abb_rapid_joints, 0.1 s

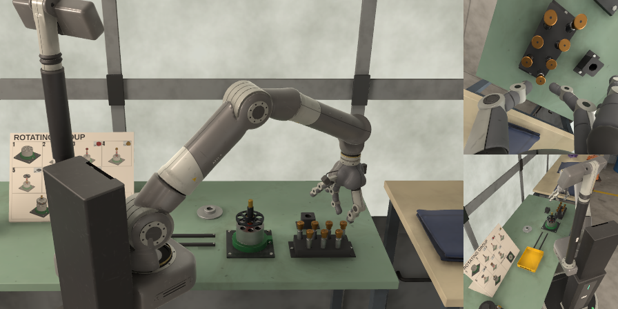R joints 16 41 5 77 -24 73 -108, 693 -148 125, 0 0 -100, 22 97 0, 32, tips 0 -29 176, 30 125 157, 0 27 178, -30 125 157. Torso joints 760. Camera -634 -1078 1088, 61 66 -44, 74 -67 1
MoveAbsJ [16.3,41.2,4.9,76.8,-24.0,73.1,-108.3], vmax, fine, tool0;
g_MoveTo 32.4;
Set_thumb [0.0,-28.8,176.2];
Set_index [30.3,124.7,156.8];
Set_middle [0.0,26.9,178.3];
Set_ring [-30.3,124.7,157.0];
Set_torso [759.9];

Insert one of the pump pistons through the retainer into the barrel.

MoveAbsJ [16.4,42.3,5.0,77.5,-23.4,70.9,-107.4], vmax, fine, tool0;
g_MoveTo 31.8;
Set_thumb [0.0,-28.7,176.2];
Set_index [30.3,125.0,157.0];
Set_middle [0.0,26.8,178.2];
Set_ring [-30.3,124.6,157.2];
